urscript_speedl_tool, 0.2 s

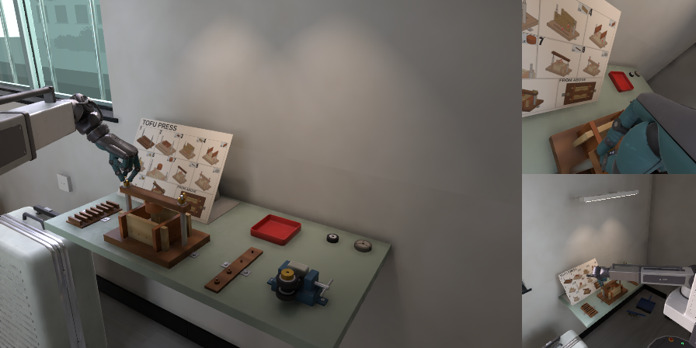R -388 424 1055, -1 100 0, 100 1 3, 0, tips 8 36 121, 20 39 115, 8 58 123, -8 28 65, -17 31 56. Base. Camera 597, 1 36 93, 100 -2 0

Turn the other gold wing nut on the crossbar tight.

speedl(in_tool([0.003, 0.001, 0.002, -0.03, -0.01, -0.01]), a=5)
rq_move(210)
set_thumb([0.025, -0.032, 0.007])
set_index([0.010, 0.105, 0.035])
set_middle([-0.003, 0.048, 0.003])
set_ring([-0.005, 0.005, 0.037])
set_little([-0.007, 0.000, 0.035])
set_base([0.000, 0.000, 0.00])
